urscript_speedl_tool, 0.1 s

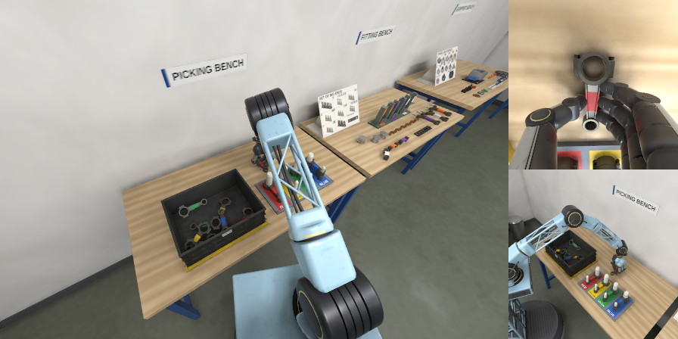R 50 866 857, 2 100 1, 88 -2 48, 17, tips 0 -23 175, 30 19 177, 0 17 177, -30 15 177. Base. Camera 1670, 0 73 68, 100 0 0

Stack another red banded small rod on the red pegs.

speedl(in_tool([0.003, -0.002, -0.101, 0.00, 0.00, 0.00]), a=5)
rq_move(252)
set_thumb([0.000, 0.000, 0.000])
set_index([0.000, 0.000, 0.000])
set_middle([0.000, 0.000, 0.000])
set_ring([0.000, 0.000, 0.000])
set_base([0.000, 0.000, 0.00])
